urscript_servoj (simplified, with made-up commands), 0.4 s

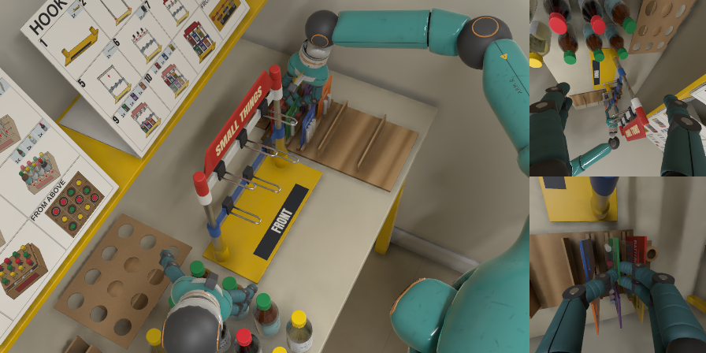R joints 79 71 -76 69 97 -66 14, 587 -419 121, 22 7 -97, 97 0 23, 0, tips 0 -7 145, 12 9 146, -12 9 146. L joints 88 72 -60 116 -84 57 67, 481 94 303, 36 -54 -76, 93 12 35, 126, tips 0 75 145, 12 -74 147, -12 -74 147. Torso joints 482. Base. Camera 171 353 1208, 30 -44 -85, -88 -48 -6
right: servoj([1.3704, 1.2383, -1.3225, 1.2032, 1.7010, -1.1568, 0.2376])
right: rq_move(255)
right: set_thumb([0.000, -0.007, 0.145])
right: set_index([0.012, 0.009, 0.146])
right: set_middle([-0.012, 0.009, 0.146])
left: servoj([1.5281, 1.2619, -1.0512, 2.0249, -1.4730, 0.9886, 1.1677])
left: rq_move(0)
left: set_thumb([0.000, 0.075, 0.145])
left: set_index([0.012, -0.074, 0.147])
left: set_middle([-0.012, -0.074, 0.147])
set_torso([0.482])
set_base([0.000, 0.000, 0.0000])

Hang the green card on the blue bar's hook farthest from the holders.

right: servoj([1.4002, 1.2589, -1.3077, 1.2199, 1.7050, -1.2002, 0.2451])
right: rq_move(254)
right: set_thumb([0.000, 0.009, 0.137])
right: set_index([0.012, -0.003, 0.141])
right: set_middle([-0.012, -0.003, 0.141])
